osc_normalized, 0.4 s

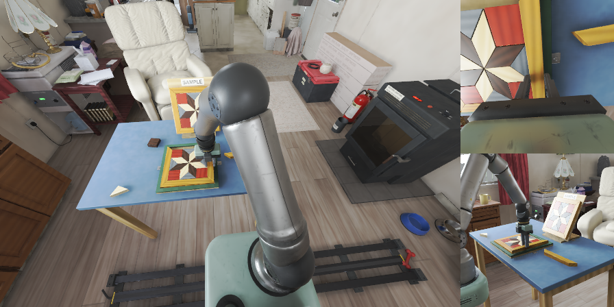R 464 195 45, 0 0 -100, -1 -100 0, 29. Base. Camera 8 142 689, 62 -6 -78, -10 -99 0

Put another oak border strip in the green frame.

[0.001, 0.001, -0.022, 0.000, 0.000, 0.000, 0.62, 0.000, 0.000, 0.000]
